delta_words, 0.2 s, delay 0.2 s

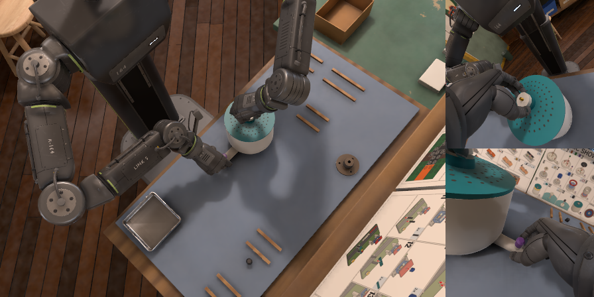R -104 1025 376, 24 94 25, 72 0 -69, 9, tips 14 24 104, 14 54 105, 6 37 53, -9 36 47, -18 35 42. L -30 903 453, 0 100 0, 99 0 -16, 24, tips 12 -18 104, 21 -56 106, 6 -55 106, -9 -35 47, -18 -35 43. Base. Camera 1904, -10 92 37, 99 11 0

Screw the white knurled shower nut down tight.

R near 1 close 9t500515496i502485495m500500500r500500500l500500500 L right 1 near 1 ccw 24 open 12t500506500i499492499m500490499r501501502l500501502 B500500500
